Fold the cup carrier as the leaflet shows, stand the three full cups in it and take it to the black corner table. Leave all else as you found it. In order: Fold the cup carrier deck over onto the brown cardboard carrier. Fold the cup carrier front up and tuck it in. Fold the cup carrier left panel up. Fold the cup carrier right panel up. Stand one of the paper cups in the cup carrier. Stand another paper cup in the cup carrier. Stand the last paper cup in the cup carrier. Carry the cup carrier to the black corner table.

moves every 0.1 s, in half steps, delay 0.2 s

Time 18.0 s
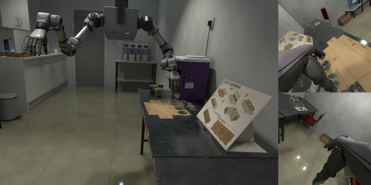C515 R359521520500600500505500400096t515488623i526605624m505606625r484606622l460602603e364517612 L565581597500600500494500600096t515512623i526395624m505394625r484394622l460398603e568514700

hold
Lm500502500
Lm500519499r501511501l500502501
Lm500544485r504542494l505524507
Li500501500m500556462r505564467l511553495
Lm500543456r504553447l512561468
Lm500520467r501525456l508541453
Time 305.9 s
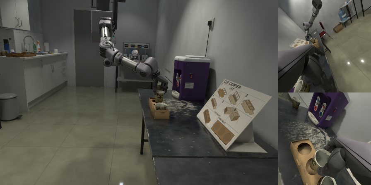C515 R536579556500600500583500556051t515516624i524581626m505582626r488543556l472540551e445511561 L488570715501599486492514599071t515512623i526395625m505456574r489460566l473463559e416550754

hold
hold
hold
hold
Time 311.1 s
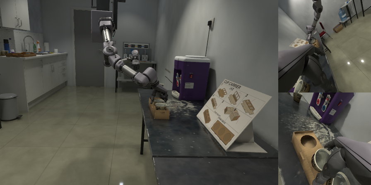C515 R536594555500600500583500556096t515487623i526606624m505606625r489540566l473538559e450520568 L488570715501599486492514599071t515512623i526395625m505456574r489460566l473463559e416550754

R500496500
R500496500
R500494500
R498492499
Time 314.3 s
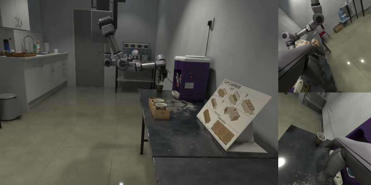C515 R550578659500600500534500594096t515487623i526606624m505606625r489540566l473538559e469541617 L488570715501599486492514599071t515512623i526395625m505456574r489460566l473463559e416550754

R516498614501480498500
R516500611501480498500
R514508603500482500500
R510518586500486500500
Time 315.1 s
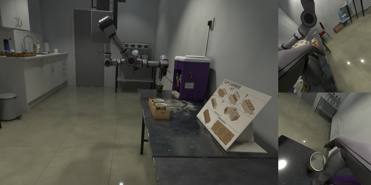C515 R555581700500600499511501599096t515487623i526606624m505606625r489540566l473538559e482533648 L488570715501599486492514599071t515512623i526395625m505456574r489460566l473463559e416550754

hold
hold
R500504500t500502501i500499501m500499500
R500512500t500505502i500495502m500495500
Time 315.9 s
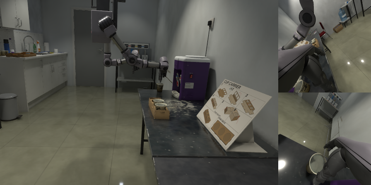C515 R556586702500600500510500600091t515493625i525599626m505600625r489540566l473538559e484532648 L488570715501599486492514599071t515512623i526395625m505456574r489460566l473463559e416550754

R499536502t500510500i499490500m500489500
R500520500t500510500i499490500m500489500
R500508500t500502500i500496500m500498500
Rt500503500i500502500r500500499
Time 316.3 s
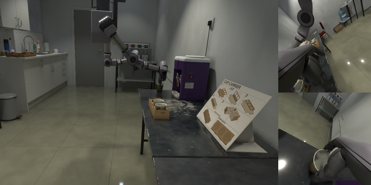C515 R556595703500600500510500599066t515505625i524586626m505587625r489540566l473538559e485530648 L488570715501599486492514599071t515512623i526395625m505456574r489460566l473463559e416550754

R500502500t500510500i500498500m500496499r500500497l500500498
Rt501513500i500496500m500494499
Rr500500497l500500497
Rt501511499i500495499m500494499r500500497
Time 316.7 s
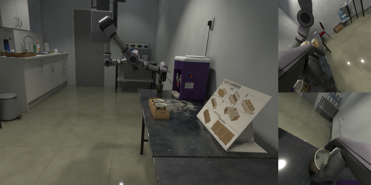C515 R556595703500600500510500599064t515507625i524586626m505586625r489540565l473538559e485530648 L488570715501599486492514599071t515512623i526395625m505456574r489460566l473463559e416550754

Rm500493499l500500498
Rt500511499i500494500r500500497l500500498
Rt500511499i499493500m500492499r500501497l500500498
hold
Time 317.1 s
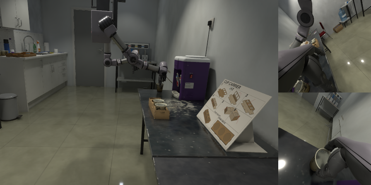C515 R556595703500600500510500599060t515510624i524585625m505585625r489540561l473538556e485530648 L488570715501599486492514599071t515512623i526395625m505456574r489460566l473463559e416550754

Rt501512499m500492499r500501497l500501498
hold
hold
Rt501512499i500494500m500493499r500501499l500501498
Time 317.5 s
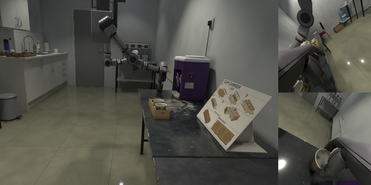C515 R556595703500600500510500599056t515511624i524583625m505583625r488541557l473538553e485530648 L488570715501599486492514599071t515512623i526395625m505456574r489460566l473463559e416550754

hold
hold
Rt500512499i500494499m500493499r500501499l500501499
hold
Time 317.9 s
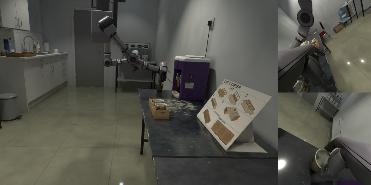C515 R556595703500600500510500599054t515512624i524582625m505581625r488542556l472539551e485530648 L488570715501599486492514599071t515512623i526395625m505456574r489460566l473463559e416550754

hold
R502496501
R500490500t501512499i500494500m500493499
R501478498
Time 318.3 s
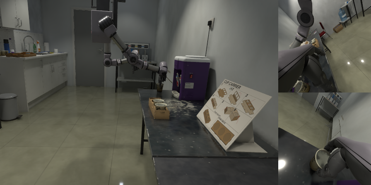C515 R556595703500600500510500599053t515513624i524581625m505580625r488543555l472540551e485530648 L488570715501599486492514599071t515512623i526395625m505456574r489460566l473463559e416550754

R499468497
R499458494
R496452488500502500500
R497448479500504500500
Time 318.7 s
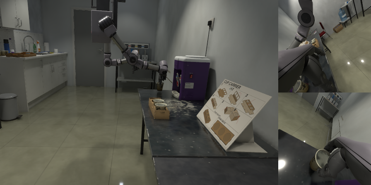C515 R556590702501600500510500599052t515513624i524580625m505580625r488543555l472540551e484532648 L488570715501599486492514599071t515512623i526395625m505456574r489460566l473463559e416550754

R495452468501506503500
R494458455501510503500t501511499
R492468447500512500500
R488480435500512500500t501510499
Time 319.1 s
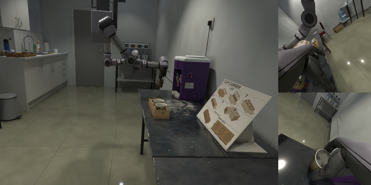C515 R555580697500600500514500599051t515513624i523580625m505579625r488543555l472540551e480535645 L488570715501599486492514599071t515512623i526395625m505456574r489460566l473463559e416550754

R486490426500514500500
R487496415499516502500i500496500m500495499
R486500409499518502500
R485500406500518500500t501509499
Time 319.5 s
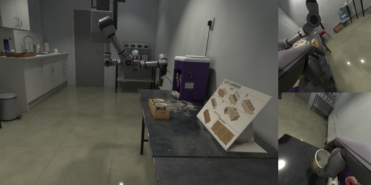C515 R553577686501600500522500598051t515513624i523580625m505579625r488543555l472540551e476539638 L488570715501599486492514599071t515512623i526395625m505456574r489460566l473463559e416550754

R483500405500520500500
R483500402500520500500r500500501
R485500404500520500500
R485500404500518500500
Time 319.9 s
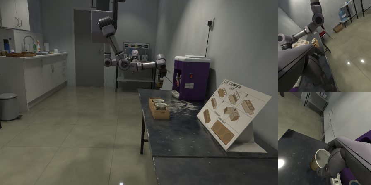C515 R550577667500600500534500594052t515513624i523580625m505579625r488543555l472540551e469542623 L488570715501599486492514599071t515512623i526395625m505456574r489460566l473463559e416550754

R485500404500520500500l500500501
R483500405499520502500
R483500402499520502500
R485498404500518500500
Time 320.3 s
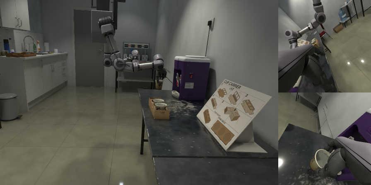C515 R546577644500600500549499587052t515513624i523580626m505579625r488543556l472540551e460540601 L488570715501599486492514599071t515512623i526395625m505456574r489460566l473463559e416550754

R485498404500518500500
R483500402500520500500
R483500402500520500500
R483500405500520500500
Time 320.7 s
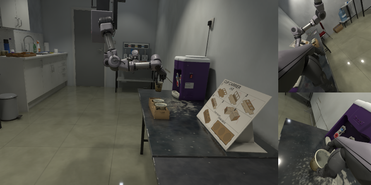C515 R543577624500600500560500580052t515513624i523580626m505579625r488543556l472540552e453534585 L488570715501599486492514599071t515512623i526395625m505456574r489460566l473463559e416550754

R483500405498520499500
R485500406498518499500
R484500408500518500500
R487500415500516500500
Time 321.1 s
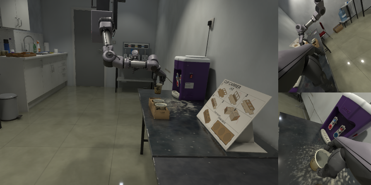C515 R539577605500600500571500571052t515513624i523580626m505579625r488543556l472540552e446524571 L488570715501599486492514599071t515512623i526395625m505456574r489460566l473463559e416550754

R487500425500516500500
R488502435499514502500
R490502446499512502500
R493506457500508500500
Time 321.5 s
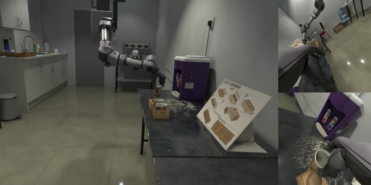C515 R537577590500600500578499563052t515513624i523580626m505579625r488543556l472540552e442518565 L488570715501599486492514599071t515512623i526395625m505456574r489460566l473463559e416550754

R494506465498506499500
R495508478498504499500
R498504484
R500504493500502500500
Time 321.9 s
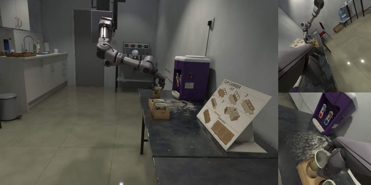C515 R535578580500600500582500558052t515513624i523580626m505579625r488543556l472540552e440513561 L488570715501599486492514599071t515512623i526395625m505456574r489460566l473463559e416550754

hold
R500500500
hold
hold
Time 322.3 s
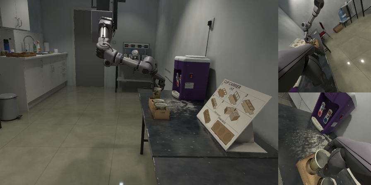C515 R535579578500600500583500556052t515513624i523580626m505579625r488543556l472540552e440513561 L488570715501599486492514599071t515512623i526395625m505456574r489460566l473463559e416550754

hold
hold
hold
hold
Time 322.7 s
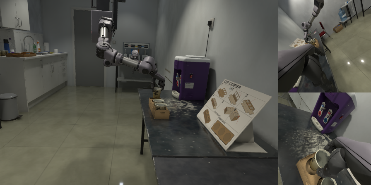C515 R535579578500600500583500556052t515513624i523580626m505579625r488543556l472540552e440513561 L488570715501599486492514599071t515512623i526395625m505456574r489460566l473463559e416550754

hold
hold
hold
hold
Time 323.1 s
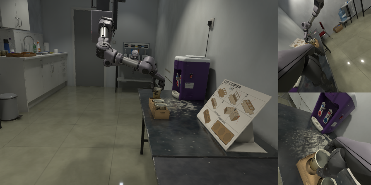C515 R535579578500600500583500556052t515513624i523580626m505579625r488543556l472540552e440513561 L488570715501599486492514599071t515512623i526395625m505456574r489460566l473463559e416550754

hold
hold
hold
hold
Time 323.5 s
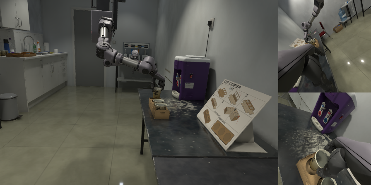C515 R535579578500600500583500556052t515513624i523580626m505579625r488543556l472540552e440513561 L488570715501599486492514599071t515512623i526395625m505456574r489460566l473463559e416550754

hold
hold
R500502500
R500508500
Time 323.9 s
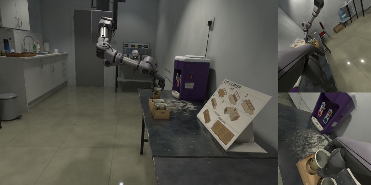C515 R535579578500600500583500556052t515513624i523580626m505579625r488543556l472540552e440513561 L488570715501599486492514599071t515512623i526395625m505456574r489460566l473463559e416550754

R500516500
R500524500
R498530499
R498534499
